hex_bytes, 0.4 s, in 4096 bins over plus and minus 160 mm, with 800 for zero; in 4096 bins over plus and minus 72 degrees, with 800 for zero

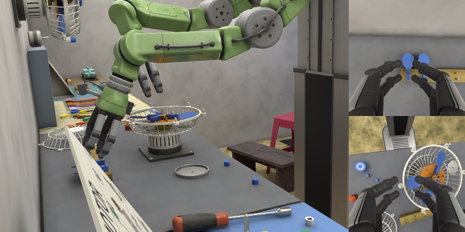R -78 188 1211, 27 95 -12, 17 -17 -97, 35, tips 18 -26 147, 18 25 147, -18 26 147, -18 -26 147. L -209 272 917, -44 89 -15, -32 0 95, 21, tips 19 19 146, 18 -19 146, -18 -18 147, -18 19 146. Base. Camera 355, -1 22 98, 100 7 0

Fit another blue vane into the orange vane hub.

69345F7BE839716674B9680080080080080080080080080080080080081F8498467FD8287F7D39800800800800800800800800800800800800800800800
